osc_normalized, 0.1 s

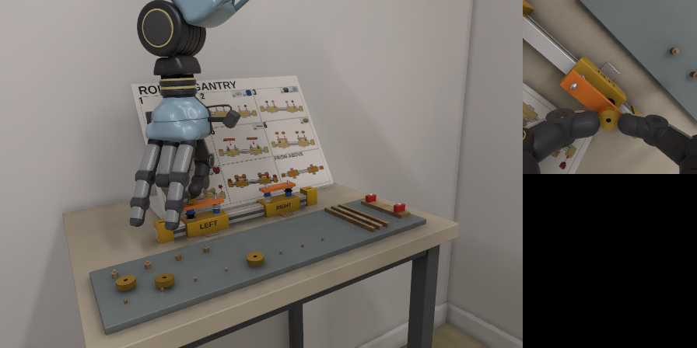R 862 -338 69, 0 1 -100, 16 99 1, 17, tips 0 -22 158, 30 104 172, 0 18 160, -30 106 171. Camera 618 261 272, 18 -95 -26, -98 -17 -5

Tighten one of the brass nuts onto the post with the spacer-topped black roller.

[0.000, 0.000, 0.000, -0.009, 0.009, -0.275, 0.97, 0.000, 0.000, 0.000, 0.000, 0.000, 0.000, 0.000, 0.000, 0.000, 0.000, -0.028, 0.015]
